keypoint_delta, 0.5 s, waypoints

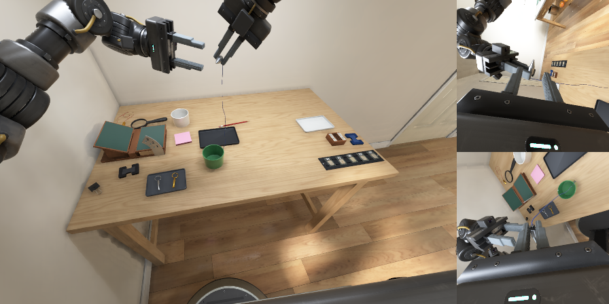R -17 156 483, -58 81 12, 78 59 -20, 13. L -75 153 473, 96 17 -22, -17 99 2, 41. Base. Camera 582, 0 73 68, 100 0 0

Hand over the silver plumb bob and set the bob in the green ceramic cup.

R500500500510507497490492502 L540506489501495500499504501 B500500500
